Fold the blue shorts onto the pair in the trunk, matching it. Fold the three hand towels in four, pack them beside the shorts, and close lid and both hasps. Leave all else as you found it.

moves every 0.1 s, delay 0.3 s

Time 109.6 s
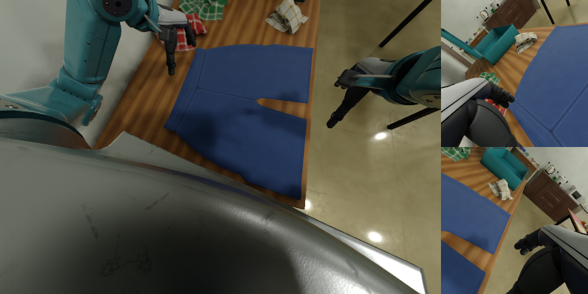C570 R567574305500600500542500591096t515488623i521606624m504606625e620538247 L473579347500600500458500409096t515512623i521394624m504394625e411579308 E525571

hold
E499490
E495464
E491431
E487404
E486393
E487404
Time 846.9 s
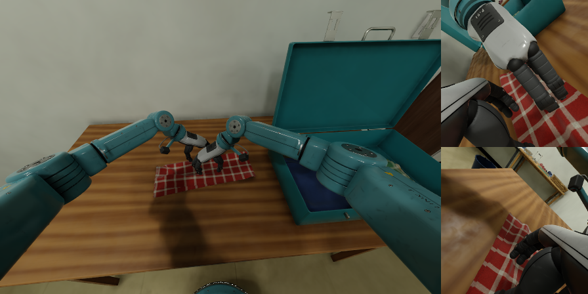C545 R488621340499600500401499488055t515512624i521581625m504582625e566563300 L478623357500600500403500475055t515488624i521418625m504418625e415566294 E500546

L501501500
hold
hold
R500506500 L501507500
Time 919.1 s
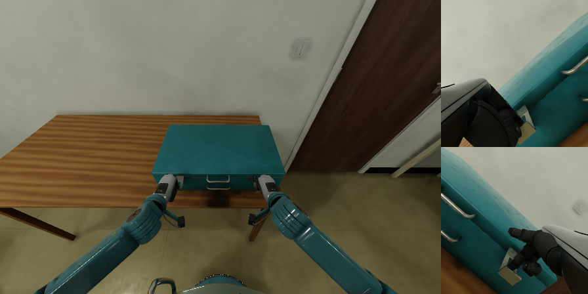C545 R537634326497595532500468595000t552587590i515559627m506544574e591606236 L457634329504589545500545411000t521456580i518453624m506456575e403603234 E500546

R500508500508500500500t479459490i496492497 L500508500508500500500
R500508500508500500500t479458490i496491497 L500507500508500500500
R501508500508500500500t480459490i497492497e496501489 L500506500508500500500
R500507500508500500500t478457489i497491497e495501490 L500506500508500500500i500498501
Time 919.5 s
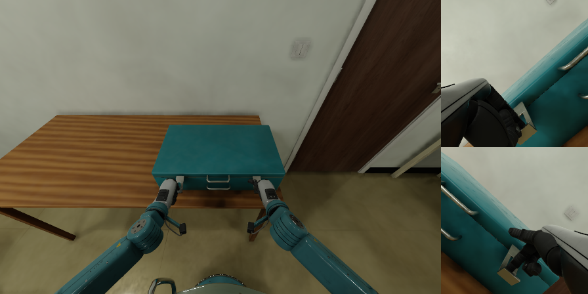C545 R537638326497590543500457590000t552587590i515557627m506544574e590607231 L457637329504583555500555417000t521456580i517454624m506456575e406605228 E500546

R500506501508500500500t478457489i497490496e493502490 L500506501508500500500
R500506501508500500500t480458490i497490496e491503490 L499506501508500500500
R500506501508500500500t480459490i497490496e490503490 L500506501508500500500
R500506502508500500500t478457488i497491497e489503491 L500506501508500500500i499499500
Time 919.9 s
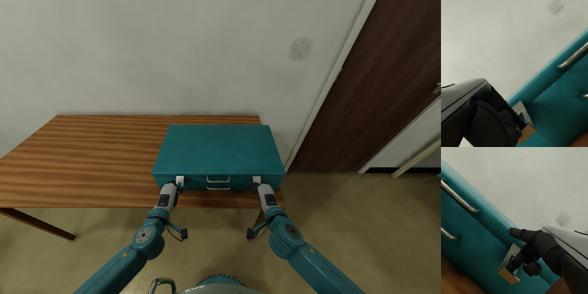C545 R537641327497585553500447585000t552587590i516555626m506544574e588607226 L457640330504576564500565424000t521456580i517454624m506456575e410606223 E500546

R500506502508500500500t479458490i497491497e489502493 L500505502508500500500
R500506502508500500500t480458490i497490497 L500505502508500500500
R500507502508500500500t478457489i498489496 L500505502508500500500i500501500
R500507503508500500500t479459490 L500505503508500500500i499500500
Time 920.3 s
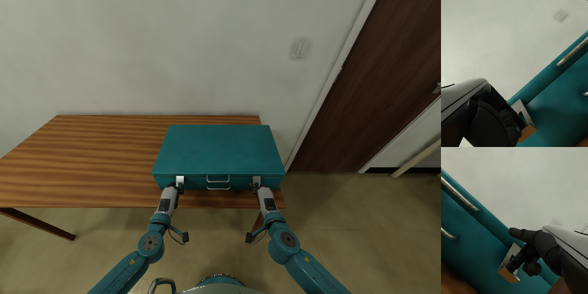C545 R537643328497578563500437578000t552587590i516553626m506544574e584608222 L456642330504568573500573432000t521456580i517452625m506456575e414607221 E500546

R500506503508500500500t479458489i497489496 L500505503508500500500i500501500
R500506503507500500500t478457489i498489496e497502506 L500505504508500500500i499500500
R500506504507500500500t478457489 L500506504508500500500i500499500
R500505505508500500500t478457489i498488496 L500505504508500500500
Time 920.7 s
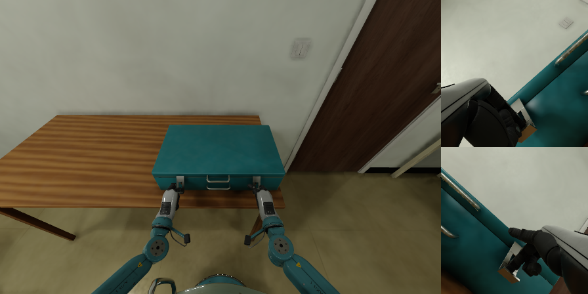C545 R537645329497570571500428570000t552587590i516552626m506544574e580609221 L457644332504559580500580441000t521456580i517452625m506456575e414608224 E500546

R500505504508500500500t479459490 L500505504507500500500
R500505504506500500500t479459489i501485494 L500504504505500500500i499498501
R500504503505500500500t478457489 L500503503504500500500i499497501
R500502502503500500500t479459490i499488495 L500502502503500500500i499498501
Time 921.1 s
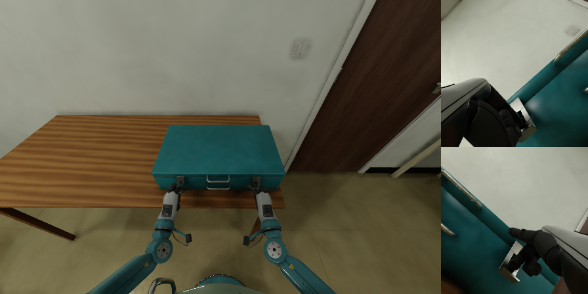C545 R537647331497561579500421561000t552587590i516553626m506544574e580610224 L456645334504549587500587451000t521456580i517451625m506456575e415608230 E500546

R500502501t479459490i499482492 L500501501502500500500i499500500
R500502500500500500500t478457489i499483492 Li500503499
Rt479459490
Rt477460490i492485492
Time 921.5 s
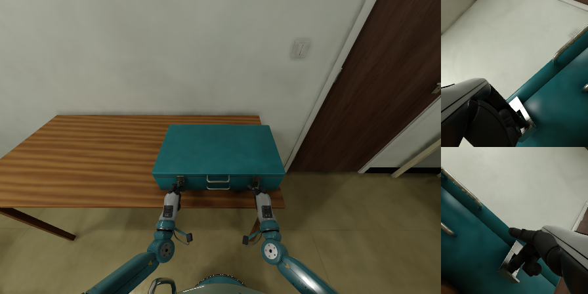C545 R537648332497556583500417556000t552587590i517551625m506544574e580610228 L457646335504544590500590456000t521456580i517449626m506456575e416609233 E500546

Rt474459489
R499504498500499500500t474459489i489487494 L500501500i500502499
R500504499502499500500t475460491i490488494 L501501500501500500500
R501504500503500499500t476460490i491489494 L501502501502500500500
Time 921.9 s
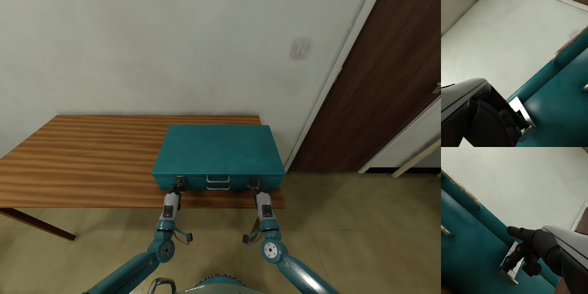C545 R537647333497555583501417555000t556586590i526546624m506544574e580610229 L457646335504544590500590456000t521456580i517452625m506456575e416609234 E500546

R501504501504500499500t476460490i490488493 L501502501502500500500i500499501
R501504502505500500500t476460490i491489494 L501502501502499500500
R502503502505499500500t474459489 L501502502503499500500i500497501
R502503503505499500500t476461491 L500502503503500500500i500499500
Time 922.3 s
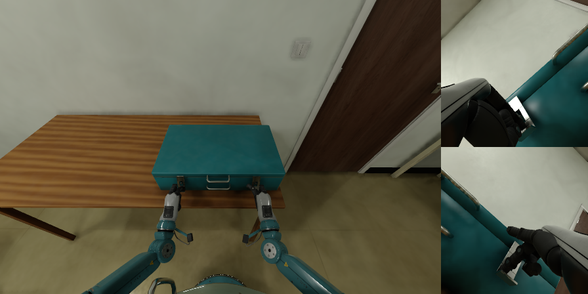C545 R538647334497552586500414552000t556586590i525545624m506544574e580610231 L457647335504543590500591457000t521456580i518454624m506456575e417609234 E500546

R502503503505500499500t476461490 L500503503504500500500
R501504503505501499500t474459489i491490494 L500503503505500500500i499498501
R501504503505500500500t474459489i492491495 L500503503505500500500i499497501
R501504503504500500500t476461490 L500502504504500500500
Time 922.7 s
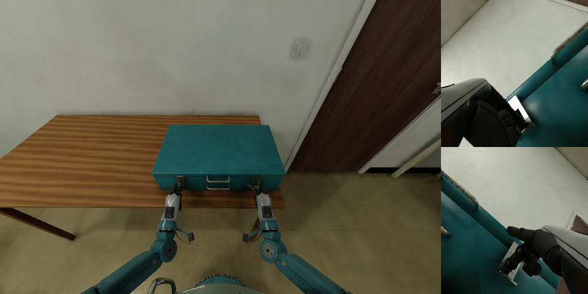C545 R538648335496544590500410544000t556586590i524543623m506544574e580610234 L457648336503539592500592461000t521456580i518452624m506456575e419609236 E500546

R501504503504500500500t476461490 L500502504504500500500i500503499
Rt474459489 L501502503503500500500i500501500
R501503502501500499500t476461490 L500501502502500500500
Rt476461490
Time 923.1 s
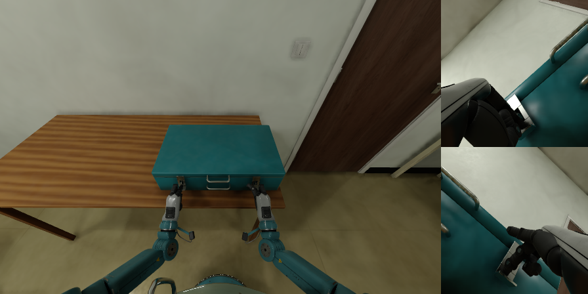C545 R538648337496537593500407538000t556586590i524543623m506544574e577610238 L457648337503532595500595468000t521456580i517452625m506456575e422610240 E500546

R501502500500501500500t474460489i492491495
Rt476461490
Rt476462491
Rt474460489 L500500501
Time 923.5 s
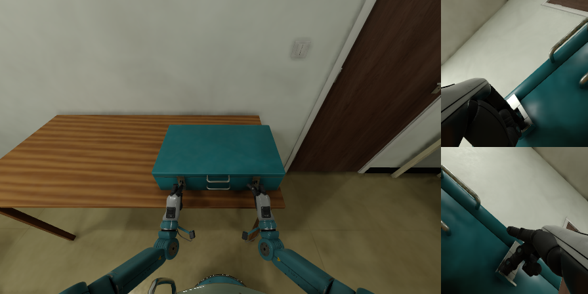C545 R538649337496535594500406535000t556586590i524543623m506544574e576610241 L457649338503530595500595470000t521456580i517453624m506456575e424610243 E500546

R501502500t474460490
R501502501t476462491 L500500502i500499500
R501501502t476461490
Rt476461491 L501500502
R501501502t476461490 L501500502i499497501
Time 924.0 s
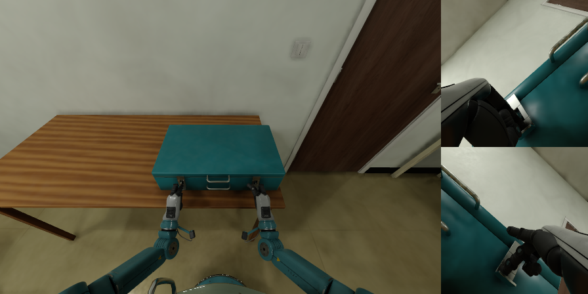C545 R538649337496535594500406535000t555586590i524543623m506544574e576610241 L457649338503530595500595470000t521456580i517453624m506456575e424610243 E500546

R501501502t475460490 L500500502i499496501
R501501502t476462491 L500500502
R501501502t476461490 L500499503i499497501
R501500502t474460490i493492495 L500499503i499495502
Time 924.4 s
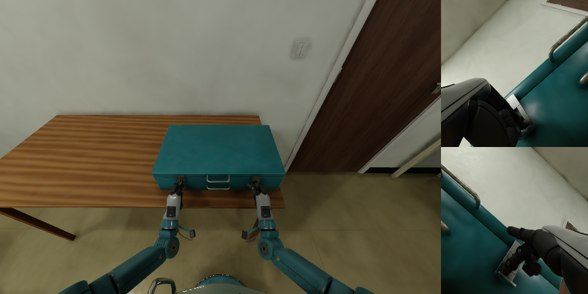C545 R538649338496535594500406535000t555586590i523542623m506544574e576610241 L457649339503530595500595470000t521456580i517452624m506456575e424610243 E500546

R501500502t475460489 L500499504i500499500
R501500502t476461490 Li499497501
R500501500t476462491 L500500500i500498500
Rt474460489 Li499495501
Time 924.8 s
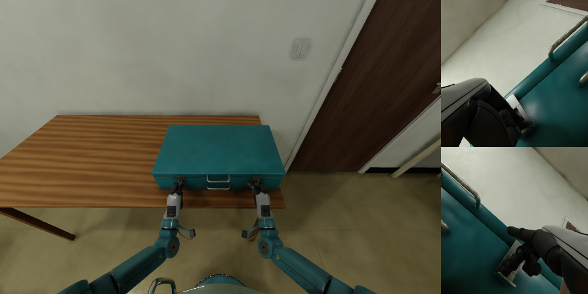C545 R538649339496535594500406535000t555586590i523541622m506544574e575610242 L457649339503530595500595470000t521456580i517453624m506456575e424610244 E500546

Rt476462491
Rt476462491 Li499495502
Rt474460490 Li500501500
Rt476462491 Li500503500
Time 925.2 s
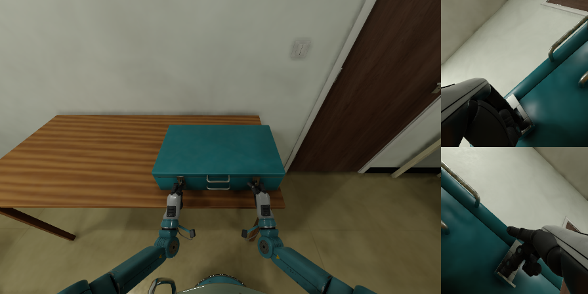C545 R538648339497535593500406535000t556586590i522540621m506544574e575610242 L457649339503530595500595470000t521456580i518454623m506456575e424610243 E500546

R501501500501500500500t476462491 L500500501501500500500i501504499
R501501499502500500500t474460489 L500501500502500500500i500502499
R500501499504500500500t474460490 L501501500503500500500i500499500
R500501499505500500500t476462491 L500501499504500500500
R500502500506500499500t476462490i493493496 L500501499504500500500
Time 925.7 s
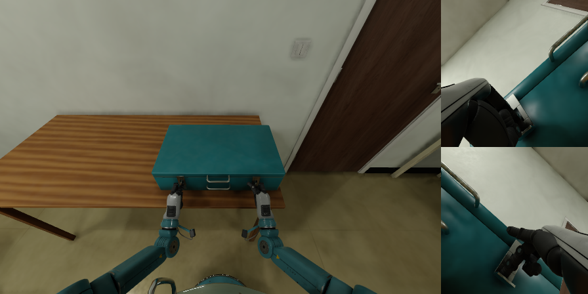C545 R538648339497534594500406534000t556586590i522540621m506544574e575610242 L457649339503529596500596471000t521456580i518456623m506456575e424610244 E500546

R500501500507500499500t476462491i494494496 L500501500505500500500
R500501499507500500500t476461490 L500502500505500500500
R500501499507500500500t475460490i493493496 L500502500505500500500
R500501499507500500500t476462491 L500501500505500500500
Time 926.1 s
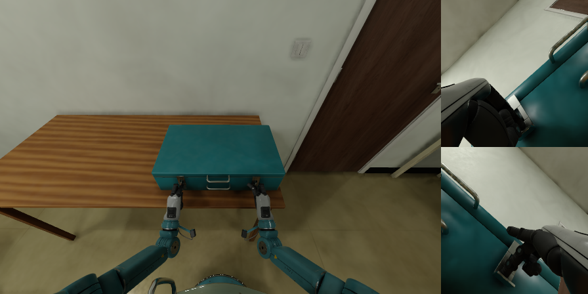C545 R538649339497527596500404527000t556586590i522540622m506544574e573610245 L457649339503523597500597477000t521456580i518455623m506456575e427610246 E500546

R500500500506500500500t476462490i494494497 L500501500505500500500
R500500500505500500500t474460490i494494496 L500500501504500500500
R499500500503500500500t475460489i493494496 L501500500503500500500
R499500500502500500500t476462490
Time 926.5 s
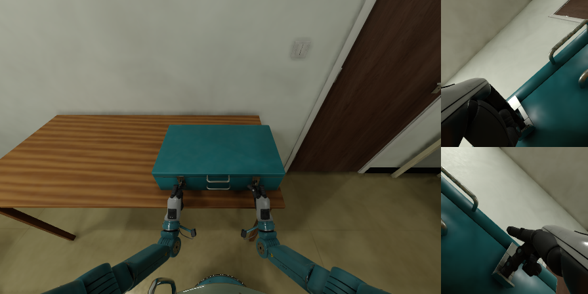C545 R539648338497517599500401517000t555586590i522540621m506544574e567610250 L457649339504516599500599484000t521456580i518454623m506456575e433610251 E500546

Rt476462491i495495497
Rt474460489i494495497
Rt476462491i495495497
Rt476462491
